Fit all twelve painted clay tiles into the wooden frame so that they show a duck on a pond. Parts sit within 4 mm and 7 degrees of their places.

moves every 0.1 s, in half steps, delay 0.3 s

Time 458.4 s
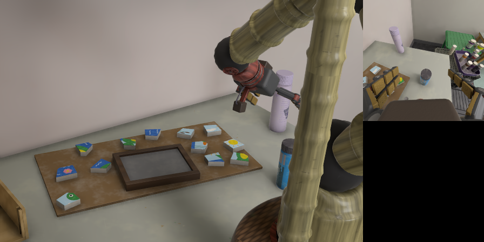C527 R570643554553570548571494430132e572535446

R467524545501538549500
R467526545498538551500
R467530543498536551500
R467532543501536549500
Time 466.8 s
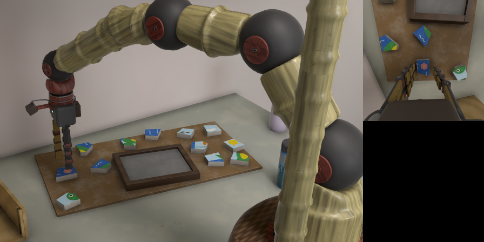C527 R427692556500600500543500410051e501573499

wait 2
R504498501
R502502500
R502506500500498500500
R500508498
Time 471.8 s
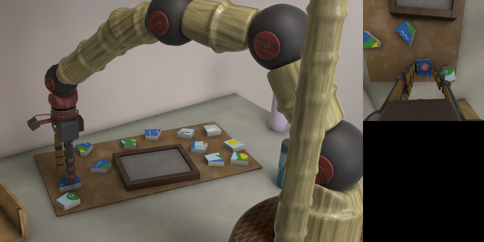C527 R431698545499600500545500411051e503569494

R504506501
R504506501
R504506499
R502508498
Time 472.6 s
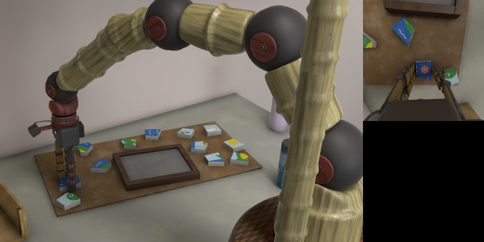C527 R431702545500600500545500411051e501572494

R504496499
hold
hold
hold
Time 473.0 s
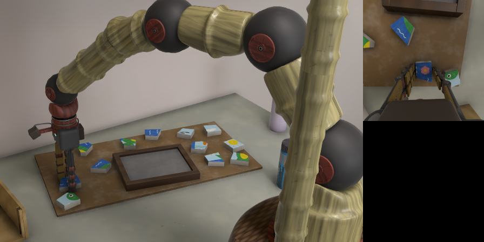C527 R431703545500600500545500411051e501573495

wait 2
R502488500
R502482500
R504480501
R504486499
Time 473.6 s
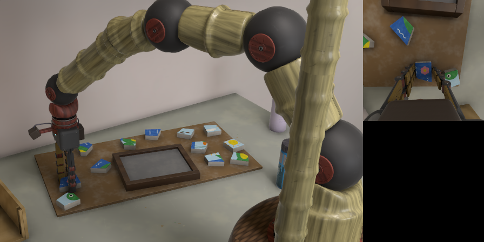C527 R431703545500600500545500411051e501572495

hold
hold
hold
hold
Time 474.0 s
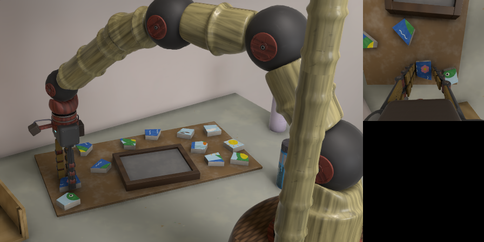C527 R431701545500600500545500411051e502571494

R504496499500500500487
hold
hold
hold
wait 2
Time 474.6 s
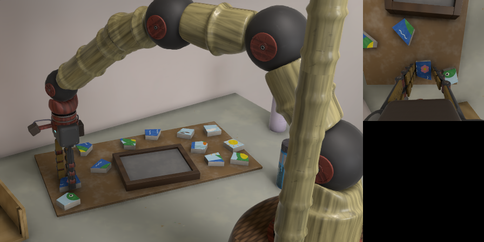C527 R431701545500600500545500411046e502571494

hold
R502496500500500500494
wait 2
R504496499
hold
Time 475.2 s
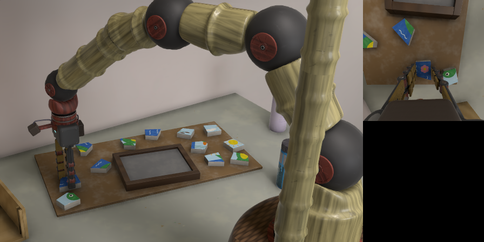C527 R431701545500600500545500411043e502571494

hold
hold
R502488500
R504476501
R504460501
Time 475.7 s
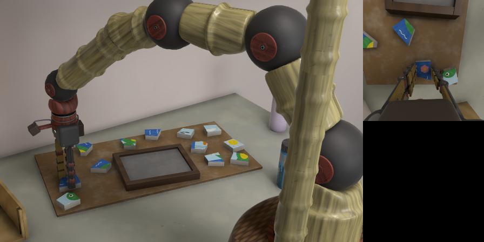C527 R431701545500600500545500411043e502571494

R506452499
R512452500
R524462505
R551478512500502500500
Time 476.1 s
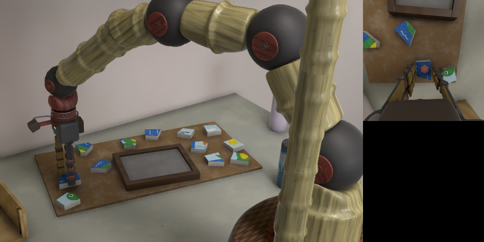C527 R431696545500600500545500411043e503566493

R577490521500504500500
R607496527500506500500
R624496532500508500500
R632496531498508500500
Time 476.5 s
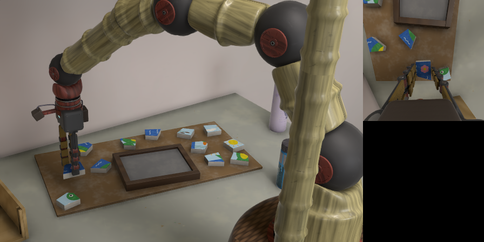C527 R438690546500600500545500411043e510560493

R632496531498506498500
R634498534501506496500
R634498534500506498500
R632496533500506498500
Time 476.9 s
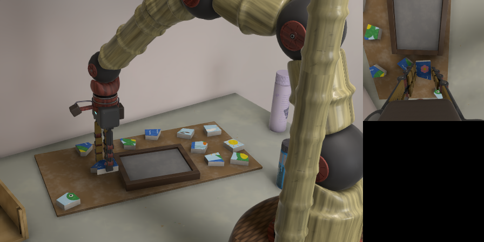C527 R463690553498600499540500408043e524552495

R628496533500506498500
R615498528500506498500
R594500522500506498500
R562500514
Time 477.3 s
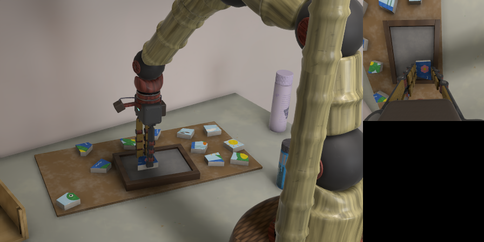C527 R490690560499600500536500407043e537547497

R533500508
R512502502
R502502500
R500502500
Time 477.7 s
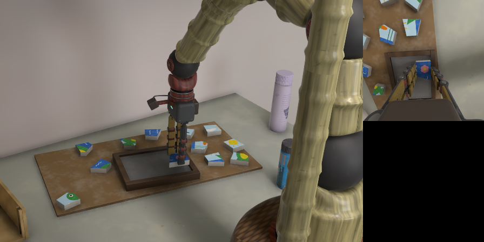C527 R508690564499600500533500405043e544546499

R500500498
R501500496
hold
R502498498
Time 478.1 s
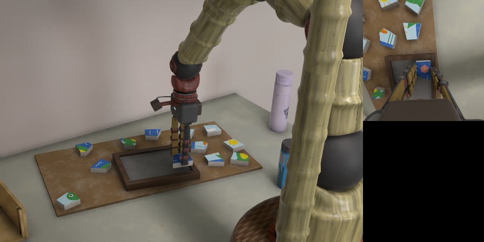C527 R508691565500600500533500406043e544547500

hold
hold
R500496498
hold
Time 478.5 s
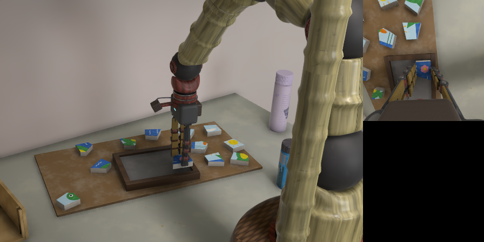C527 R509692564500600500533500406043e544547500

hold
R498496498
R499496496
hold
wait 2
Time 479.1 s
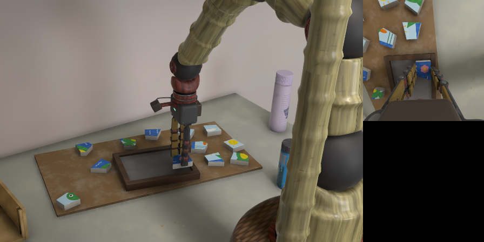C527 R508692564500600500533500405043e543547500

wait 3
R500498498
Re496516501
R500502498
R500506498
R500508498
R500508498
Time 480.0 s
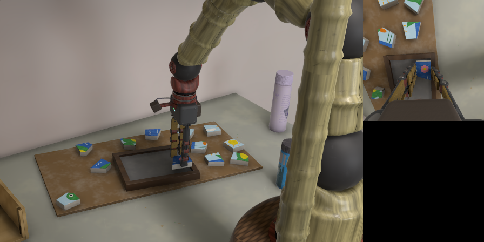C527 R508692564500600500533500405043e543548499

R502508498
R502508498
R502506498
R505504497
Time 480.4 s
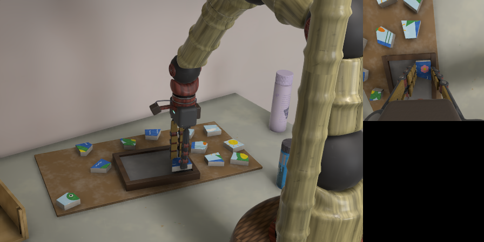C527 R508695564500600500533500405043e543549500

R505504497
R503504496
R502504498
R500496498
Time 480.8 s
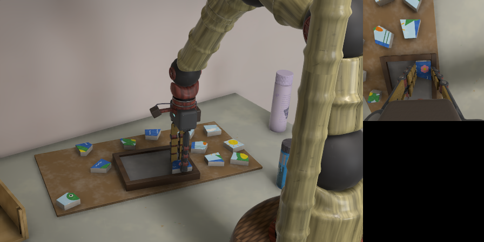C527 R508696564500600500533500406043e543550501

hold
hold
hold
hold
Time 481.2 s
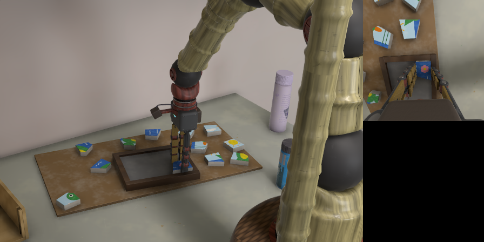C527 R508697564500600500533500405043e543550501

hold
R503496496500502498500
R505498497500502498510
R503498496500500500504
R502496498
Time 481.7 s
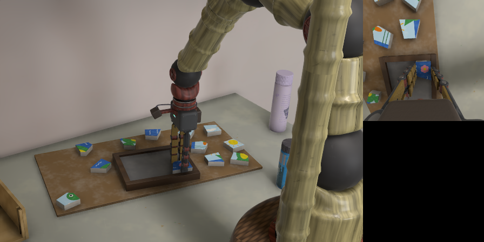C527 R508697564500600500533500405043e543550501

R502490498
R502484498
R502478500
R503476505502502500510
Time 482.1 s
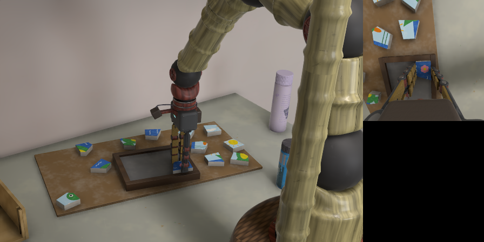C527 R509697564500600500532500405045e543550501

R515480529
R528488558500504500500
R538496587498508500500
R546502600500508500500
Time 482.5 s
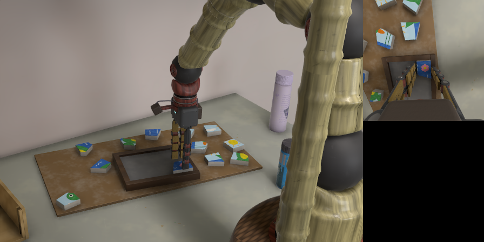C527 R509693565500600501531501405048e544548500

R549504605500508500500
R548506599502508500500
R538506577502506498500
R525506552502504498500
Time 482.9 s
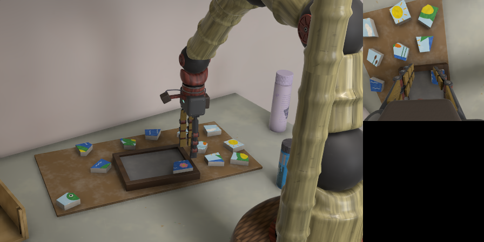C527 R517693584500600500527500404057e547554512

R510504524
hold
hold
R501498496
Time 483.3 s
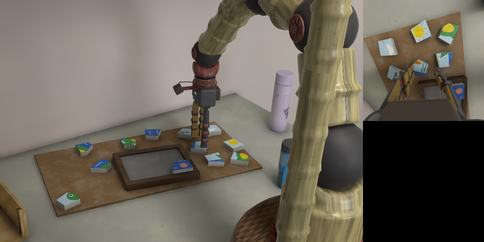C527 R524695599500600499523499403057e549560520

hold
R500498498
hold
R499500496
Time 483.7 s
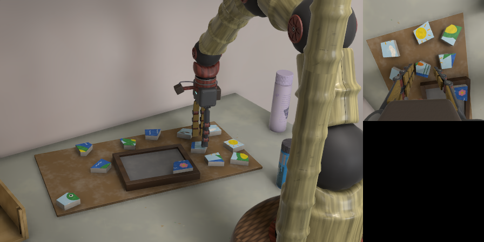C527 R524695599500600500523500403057e549561520

R499506496
R499514496500502500500
R500520498
R500516498
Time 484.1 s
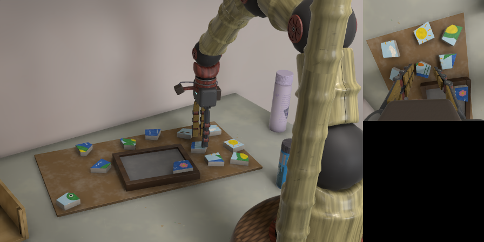C527 R524696599500600500523500403057e549561520

R500510498
hold
hold
R501496496502500500487
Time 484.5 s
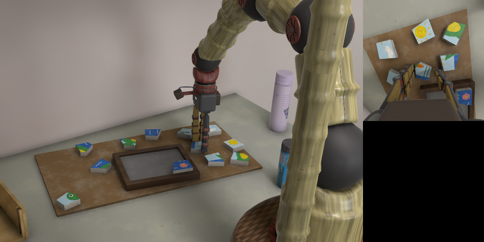C527 R524700599500600500522500402058e549563522

hold
hold
hold
hold
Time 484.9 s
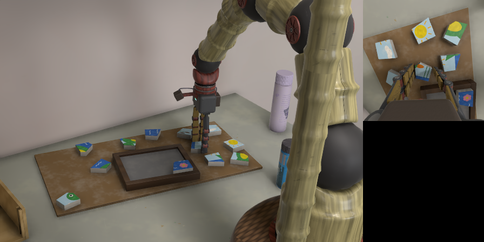C527 R524701599500600500522500402057e549563521

R498496498
hold
R500496498500500500494
R501496496
